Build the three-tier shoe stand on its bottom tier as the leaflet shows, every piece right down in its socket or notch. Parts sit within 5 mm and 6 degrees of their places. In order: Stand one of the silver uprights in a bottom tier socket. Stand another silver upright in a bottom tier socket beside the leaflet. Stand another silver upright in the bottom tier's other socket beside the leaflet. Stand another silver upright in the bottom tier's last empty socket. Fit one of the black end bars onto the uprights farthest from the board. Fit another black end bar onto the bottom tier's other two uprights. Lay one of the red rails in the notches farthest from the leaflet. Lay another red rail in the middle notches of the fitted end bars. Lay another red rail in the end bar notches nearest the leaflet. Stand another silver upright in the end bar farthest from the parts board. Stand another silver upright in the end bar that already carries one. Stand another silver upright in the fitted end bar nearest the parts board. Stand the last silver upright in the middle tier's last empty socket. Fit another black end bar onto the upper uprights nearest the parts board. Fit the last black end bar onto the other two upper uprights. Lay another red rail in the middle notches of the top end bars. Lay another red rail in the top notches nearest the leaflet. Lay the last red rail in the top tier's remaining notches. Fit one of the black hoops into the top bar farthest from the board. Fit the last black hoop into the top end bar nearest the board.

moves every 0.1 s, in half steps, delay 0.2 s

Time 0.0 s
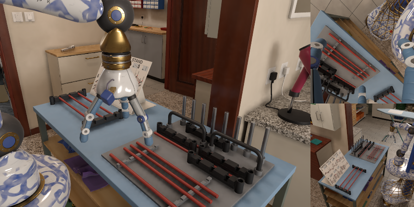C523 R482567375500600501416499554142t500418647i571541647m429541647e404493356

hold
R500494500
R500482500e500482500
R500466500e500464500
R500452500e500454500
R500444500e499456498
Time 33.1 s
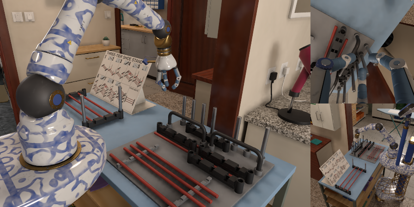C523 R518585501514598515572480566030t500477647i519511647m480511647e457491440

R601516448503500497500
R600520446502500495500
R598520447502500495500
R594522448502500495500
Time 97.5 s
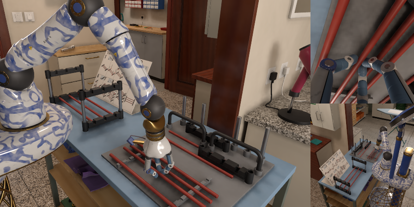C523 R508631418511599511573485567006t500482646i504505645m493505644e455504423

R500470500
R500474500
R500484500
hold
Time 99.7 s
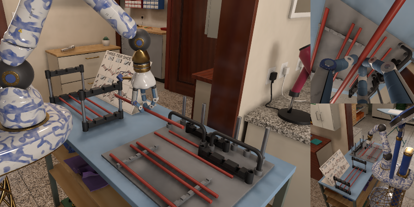C523 R492590461508599508573489567006t500483646i504505645m493505644e424478447

R439466591499500504500
R434470591
R429476588
R427480587499498503500i490488492
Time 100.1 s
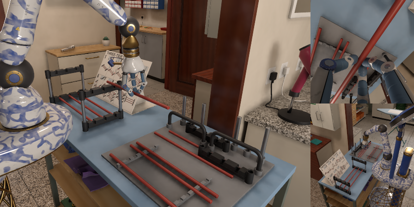C523 R480582480506600508573491567006t500483646i504505645m493505644e414475450

R425482583499498504500
R423486582
R418490580501500504500
R415492578
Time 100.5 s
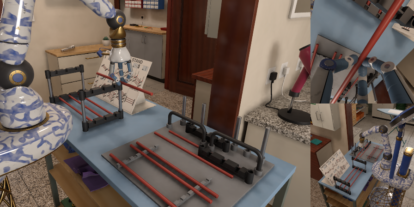C523 R464577498504600506573493568006t500483646i505505645m493505644e407473451

R412496577499498504500
R409500574
R407502568
R407504566501500502500
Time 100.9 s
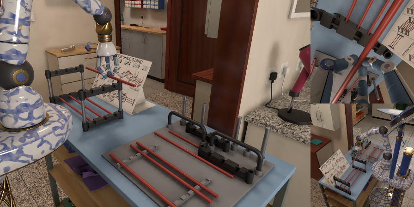C523 R447576514503600506573494568006t500483646i505505645m493505644e403473454

R405508563501500504500
R403512561499500504500i490489493m513490490
R401514558
R401518556
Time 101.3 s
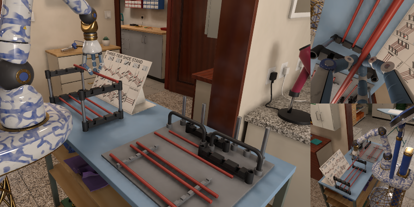C523 R427577528501600505573496568006t500483646i505505645m493505644e401474459

R407522549501498504500
R416524540
R439526525
R463524515501500502500
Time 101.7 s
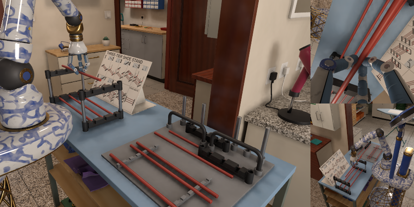C523 R406581539500600504573498569006t500483646i505505646m493505644e399477468

R484514508
hold
Ri491489493m513489490
hold
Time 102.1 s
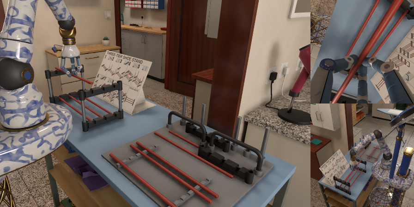C523 R397585543499600504573498569006t500483646i505505646m493505644e398479473

hold
R499498496501500502500
R495498491503502503500
R494500489504502505500
